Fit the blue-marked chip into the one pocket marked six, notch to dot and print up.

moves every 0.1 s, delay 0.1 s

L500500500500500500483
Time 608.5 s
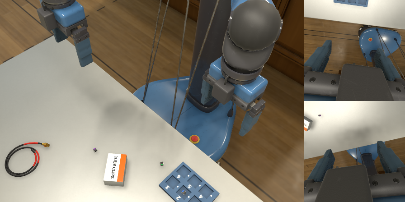C552 R456624376500600500436500576094e478585450 L538635338500600500436500576094e560602411

L497502497
L493505492500499500465
L488512484
L482519476500499500460
L478525471500498500460
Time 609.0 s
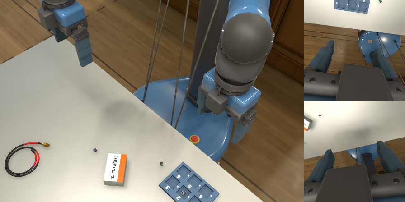C552 R456624376500600500436500576094e478585450 L534639333500600500435500576077e559602407

R500500500 L476530469500498500460
L477533470499498500469
L479533472
L482530477499499501500
L486525482499498501500
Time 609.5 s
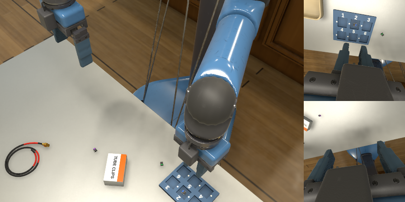C552 R456624376500600500436500576094e478585450 L522657317501600500433500574024e552598392

L490519487
L494513491500499500500
L497507496
L499502499
hold
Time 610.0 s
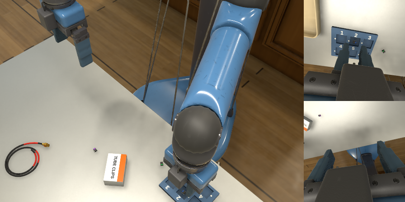C552 R456624376500600500436500576094e478585450 L518665311500600500431500572024e548594384

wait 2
L500501500500500500494
L499506500
L499512500
L500515500
L500515500
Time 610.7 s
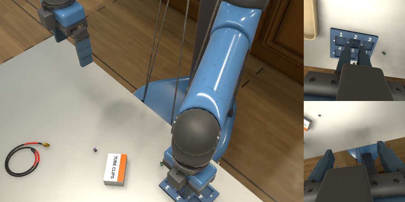C552 R456624376500600500436500576094e478585450 L518668311500600500431500572018e548594383

L500512500
L500508501
L500504501
L500502500
hold
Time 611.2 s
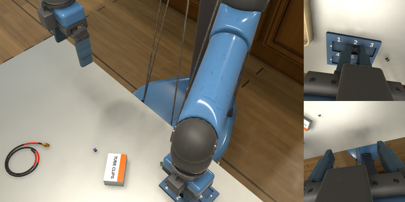C552 R456624376500600500436500576094e478585450 L517673311500600500431500572018e547593382

hold
hold
L500500501499500500497
L500500501499500500496
hold
hold
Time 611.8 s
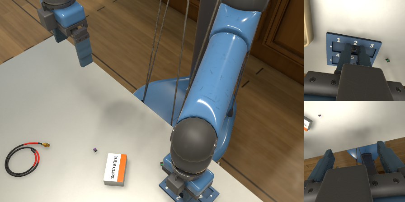C552 R456624376500600500436500576094e478585450 L517674311500600499431501572017e547593383

L501500500501500500497
hold
L500499500500500500497
hold
L500500500
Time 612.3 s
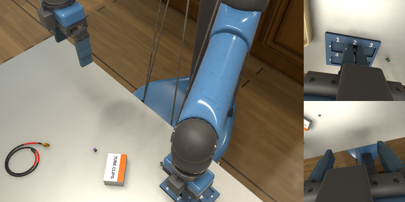C552 R456624376500600500436500576094e478585450 L518673311500600500431500572009e547593383

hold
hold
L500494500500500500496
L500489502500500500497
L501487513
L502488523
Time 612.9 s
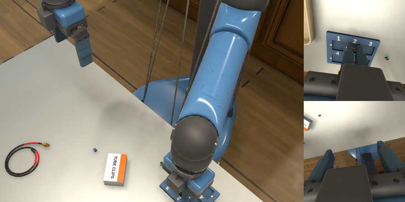C552 R456624376500600500436500576094e478585450 L518671312500600500431501572009e548594384

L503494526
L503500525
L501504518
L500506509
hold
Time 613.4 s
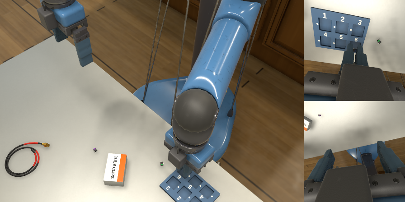C552 R456624376500600500436500576094e478585450 L518669324500600499431501572009e552599396

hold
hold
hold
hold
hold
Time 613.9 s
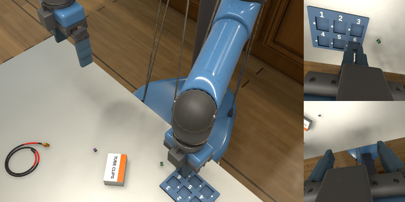C552 R456624376500600500436500576094e478585450 L519670324500600500431501572009e552599396

L500503499
L500507498
L500507498
L500506499
L500503500
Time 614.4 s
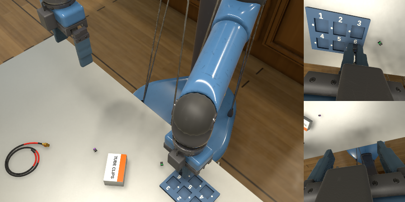C552 R456624376500600500436500576094e478585450 L519673323500600500431500572009e551598395

L500502501
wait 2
L500500500
hold
L500500500500499500509
hold
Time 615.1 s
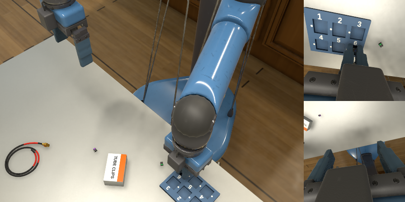C552 R456624376500600500436500576094e478585450 L519673324500600500431500572009e551598395

hold
hold
L500499500
L500495500
L500489500500501500511
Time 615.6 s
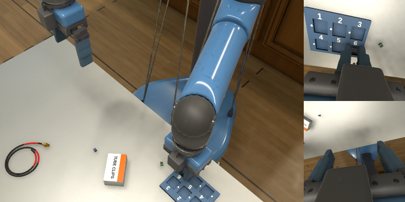C552 R456624376500600500436500576094e478585450 L518673324500600500430501572018e551598395

L500482501
L500476501500500500510
L500469500
L500464500500500500511
L501465500
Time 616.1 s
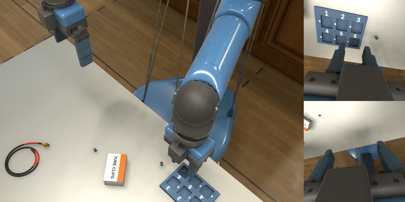C552 R456624376500600500436500576094e478585450 L518662324500600499431501572039e552599396

L500469500500500500510
L500477500
L500486500
L500493500
hold
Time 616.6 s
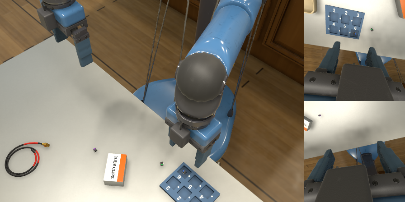C552 R456624376500600500436500576094e478585450 L519648324500600499431501572060e552599396

hold
hold
hold
hold
hold
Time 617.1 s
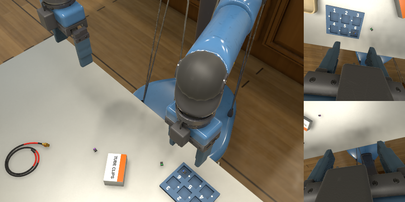C552 R456624376500600500436500576094e478585450 L518647324500600499431501572060e552599396

hold
hold
hold
hold
hold
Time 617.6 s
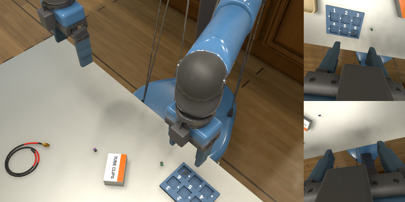C552 R456624376500600500436500576094e478585450 L518647324500600499431501572060e552599396

done
